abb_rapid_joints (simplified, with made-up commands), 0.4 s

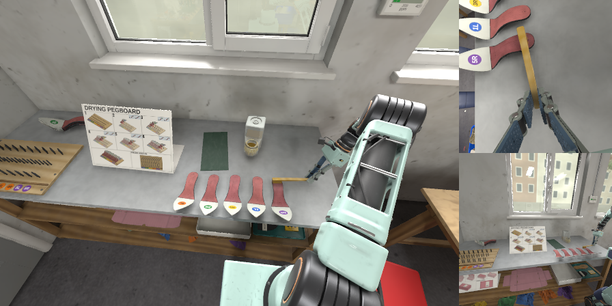R joints 26 67 -4 67 19 73 49, 509 -175 44, -24 42 -87, 97 9 -22, 13. Torso joints 404. Base. Head 6 49. Camera -2 143 757, 66 7 -75, 10 -99 0
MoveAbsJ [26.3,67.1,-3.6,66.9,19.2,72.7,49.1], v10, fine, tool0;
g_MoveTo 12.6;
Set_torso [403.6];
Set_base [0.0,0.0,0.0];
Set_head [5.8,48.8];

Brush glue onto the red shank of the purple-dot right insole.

MoveAbsJ [26.6,67.0,-2.6,66.6,20.2,69.9,47.7], v50, fine, tool0;
g_MoveTo 8.5;
Set_base [0.0,0.1,0.0];
Set_head [5.6,48.7];
